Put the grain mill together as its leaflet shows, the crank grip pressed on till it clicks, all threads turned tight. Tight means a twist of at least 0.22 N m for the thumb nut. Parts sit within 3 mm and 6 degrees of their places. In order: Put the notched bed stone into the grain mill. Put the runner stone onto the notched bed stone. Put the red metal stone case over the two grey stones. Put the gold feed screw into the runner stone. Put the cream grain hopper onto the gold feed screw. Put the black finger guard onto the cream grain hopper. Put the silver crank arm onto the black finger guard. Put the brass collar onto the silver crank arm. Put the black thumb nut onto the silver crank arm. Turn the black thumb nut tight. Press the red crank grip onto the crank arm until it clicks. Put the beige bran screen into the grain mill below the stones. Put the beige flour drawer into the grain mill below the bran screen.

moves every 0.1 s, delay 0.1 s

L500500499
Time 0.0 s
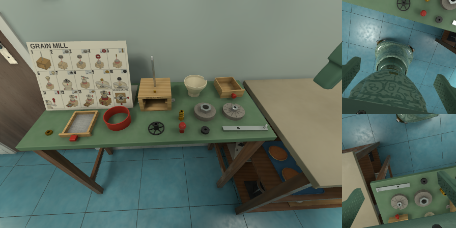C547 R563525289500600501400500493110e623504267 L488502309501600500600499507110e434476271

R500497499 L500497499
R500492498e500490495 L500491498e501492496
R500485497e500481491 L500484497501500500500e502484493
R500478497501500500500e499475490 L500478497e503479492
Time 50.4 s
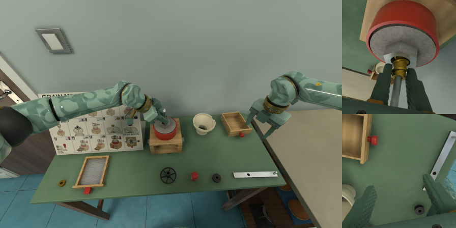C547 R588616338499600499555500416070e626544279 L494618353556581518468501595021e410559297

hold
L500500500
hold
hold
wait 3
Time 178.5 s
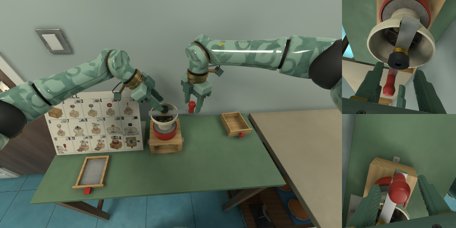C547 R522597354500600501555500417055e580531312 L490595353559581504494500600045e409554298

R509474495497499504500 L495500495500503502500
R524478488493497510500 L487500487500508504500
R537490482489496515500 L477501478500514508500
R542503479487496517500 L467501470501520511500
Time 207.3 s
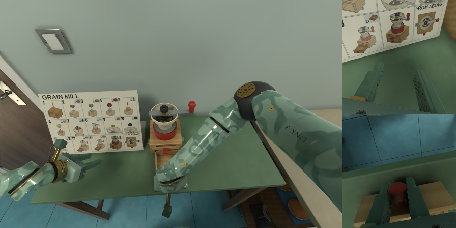C547 R499655297498599517401499490023e549554313 L422635315532572561589500454046e365559234

R497498500501499500500
R498498502
R500499504
R502499504
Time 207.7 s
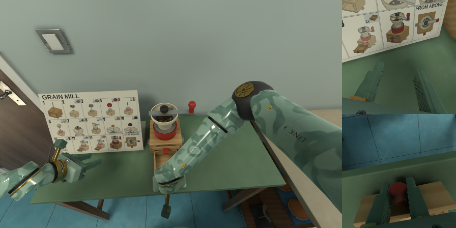C547 R498655297498598517401500489023e548554312 L422635315532572561589500454046e365559234

R503499504
R502499504
R500500505
R499499505
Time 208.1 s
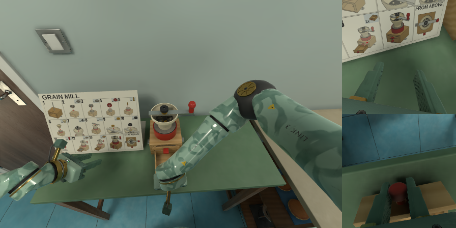C547 R499655299498598517401500488023e549553313 L422635315532572561589500454046e365559234

R499499505500501500500
R499499504
hold
hold
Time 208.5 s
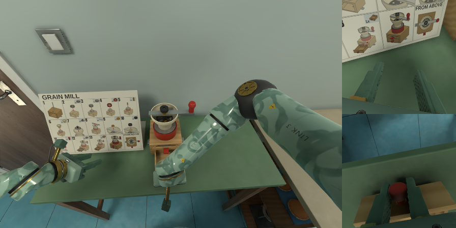C547 R498655301498599517401500489023e549553313 L422635315532572561589500454046e365559234

R500499500
hold
R498500505501502501500
R493501512501504501500
R491501521500504500500
R493500528
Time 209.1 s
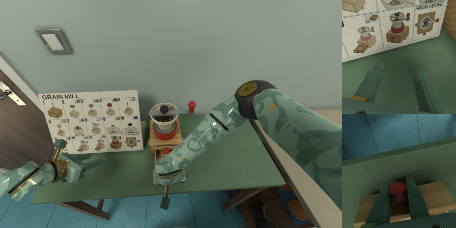C547 R497655303498598518400499492023e549554313 L422635315532572561589500454046e365559234

R496500534
R497500535501500501500
R497500533
R498500529
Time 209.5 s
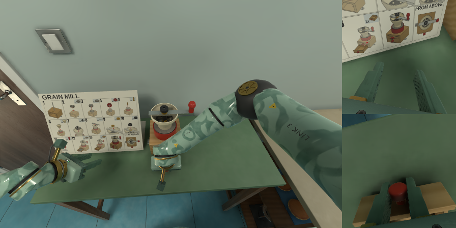C547 R495655316498599517400499495023e549553313 L422635315532572561589500454046e365559234

R498499520
R499499509
R499499502
hold
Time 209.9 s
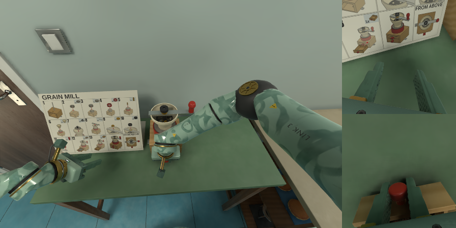C547 R495655325498598517400499495023e550554313 L422635315532573561589500454046e365559234

hold
R499500501500500500517
R498500503
R499500504
R500500505
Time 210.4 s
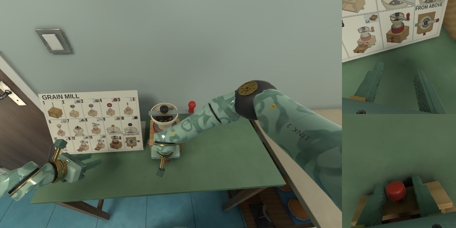C547 R494655326499599517400499495040e549554313 L422635315532572561589500454046e365559234

R500500505
R500500505
R499500505
R499500506
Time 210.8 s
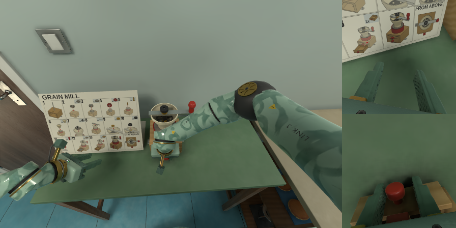C547 R494655328499599517400499495040e549554313 L422635315532572561589500454046e365559234

R499500506
R500499506
R500499504
hold
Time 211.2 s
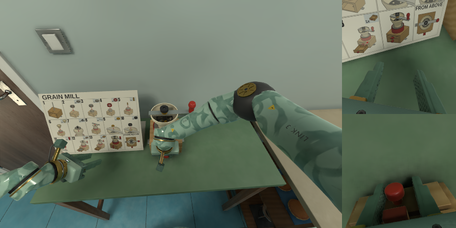C547 R494655330499599517400499495040e549554312 L422635315532572561589500454046e365559234

hold
R501496488500499500504
R504491476
R515484467
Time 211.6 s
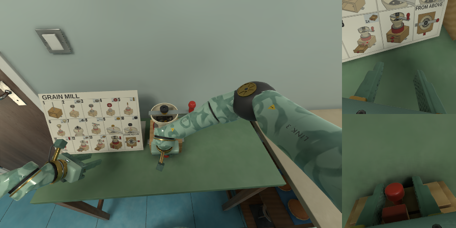C547 R494655329498599517400499494044e549554313 L422635315532573561589500454046e365559234

R526479466
R538477470
R543478477
R537482484
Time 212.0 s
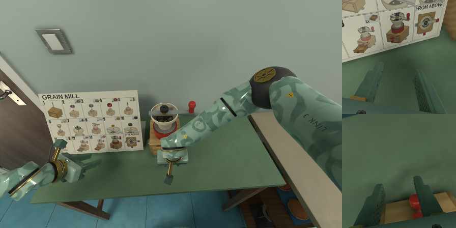C547 R504647316498598518400499494044e558545315 L422635315532572561589499454046e365559234

R526488489
R514493494
hold
hold
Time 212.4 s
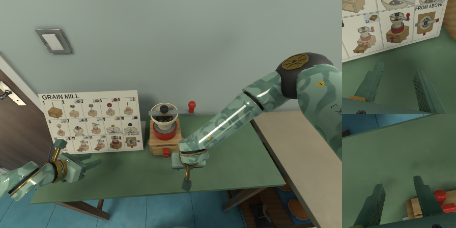C547 R515641311498598518400499494044e568539315 L422635315532572561589500454046e365559234

hold
hold
hold
hold
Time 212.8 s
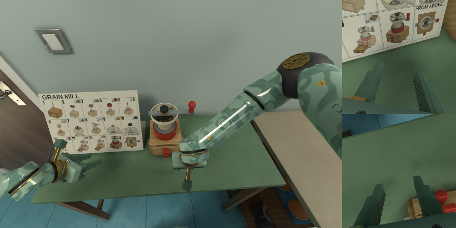C547 R515641311498598517400499494044e568539315 L422635315532572561589500454046e365559234

hold
hold
hold
hold
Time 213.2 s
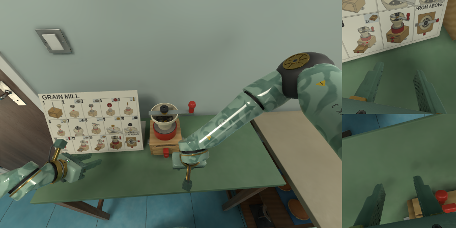C547 R515641311498598517400499494044e568539315 L422635315532572561589500454046e365559234

done
